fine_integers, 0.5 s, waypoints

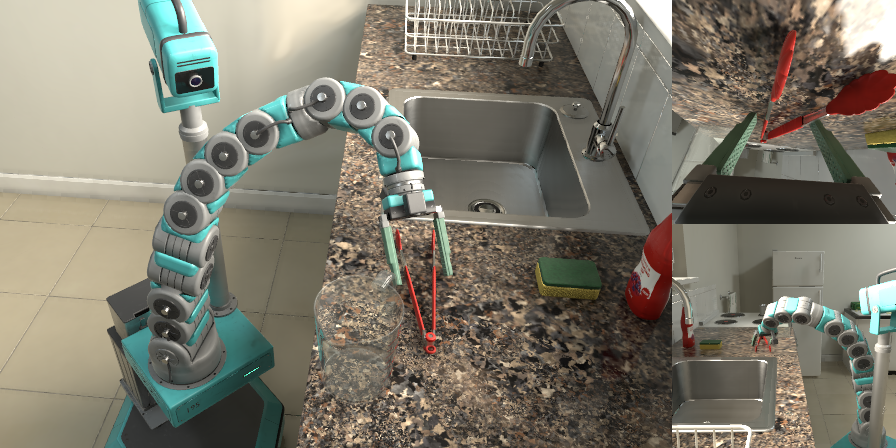R 503 268 929, 66 -30 -69, 41 91 0, 80. Camera 993 -333 1659, -59 50 -63, 64 77 1
50270,26832,92853,4878,22966,-2138,8000

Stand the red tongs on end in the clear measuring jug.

50206,26871,92905,4908,22990,-2073,3650
